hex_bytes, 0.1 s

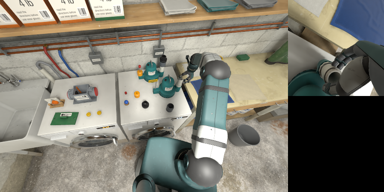R 316 739 625, -60 80 4, 80 60 -4, 43, tips 15 17 124, 21 74 125, 4 78 125. Base. Head 15 58. Camera 879, 0 85 53, 100 0 0

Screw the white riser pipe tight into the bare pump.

7F58017F9801926983B50800800800800800800800800800800800800800800
